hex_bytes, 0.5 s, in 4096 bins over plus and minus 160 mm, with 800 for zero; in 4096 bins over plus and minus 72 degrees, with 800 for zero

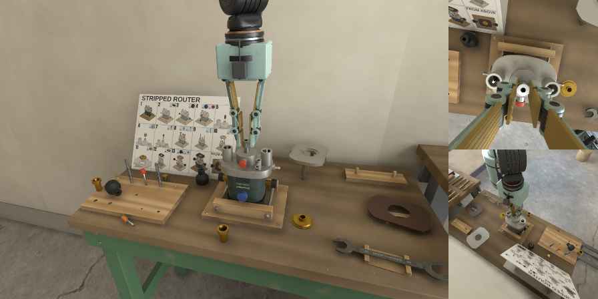R 44 290 641, 0 100 0, 96 0 -29, 21. Base. Camera 1276, -3 45 89, 100 6 0

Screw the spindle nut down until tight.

8078038027FF801BEEEF8800800800
